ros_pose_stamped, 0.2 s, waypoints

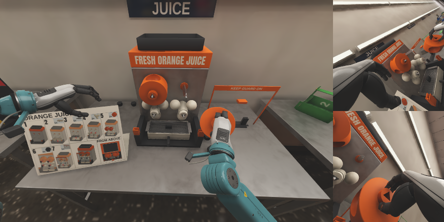R 491 -184 265, 77 -29 -57, 53 -20 82, 36, tips 15 23 124, 23 73 125, 5 73 124. L 487 303 343, 45 -35 -82, -65 49 -57, 56, tips 15 -11 124, 24 -82 125, 7 -82 125. Base. Head 3 39. Camera 165 4 595, 77 4 -63, 5 -100 0
right_pose: {position: {x: 0.4912, y: -0.1842, z: 0.2654}, orientation: {x: 0.729, y: 0.503, z: 0.266, w: 0.380}}
right_gripper: {position: 0.0358}
right_thumb: {thumb_x: 0.0153, thumb_y: 0.0225, thumb_z: 0.1239}
right_index: {index_x: 0.0235, index_y: 0.0734, index_z: 0.1252}
right_middle: {middle_x: 0.0053, middle_y: 0.0733, middle_z: 0.1243}
left_pose: {position: {x: 0.4875, y: 0.3032, z: 0.3426}, orientation: {x: -0.425, y: 0.854, z: -0.269, w: 0.131}}
left_gripper: {position: 0.0565}
left_thumb: {thumb_x: 0.0153, thumb_y: -0.0108, thumb_z: 0.1242}
left_index: {index_x: 0.0235, index_y: -0.0824, index_z: 0.1252}
left_middle: {middle_x: 0.0066, middle_y: -0.0821, middle_z: 0.1250}
base: {forward: 0.0000, left: 0.0000, turn_left: 0.000}
head: {pan: 0.048, tilt: 0.687}

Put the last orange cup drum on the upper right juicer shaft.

right_pose: {position: {x: 0.4577, y: -0.1039, z: 0.3017}, orientation: {x: 0.593, y: 0.511, z: 0.411, w: 0.467}}
right_gripper: {position: 0.0215}
right_thumb: {thumb_x: 0.0182, thumb_y: 0.0543, thumb_z: 0.1126}
right_index: {index_x: 0.0216, index_y: 0.0562, index_z: 0.1210}
right_middle: {middle_x: 0.0053, middle_y: 0.0582, middle_z: 0.1192}
left_pose: {position: {x: 0.4873, y: 0.3025, z: 0.3428}, orientation: {x: -0.424, y: 0.854, z: -0.269, w: 0.132}}
left_gripper: {position: 0.0575}
left_thumb: {thumb_x: 0.0151, thumb_y: -0.0104, thumb_z: 0.1242}
left_index: {index_x: 0.0235, index_y: -0.0827, index_z: 0.1253}
left_middle: {middle_x: 0.0065, middle_y: -0.0822, middle_z: 0.1250}
base: {forward: 0.0001, left: -0.0001, turn_left: 0.000}
head: {pan: 0.046, tilt: 0.687}
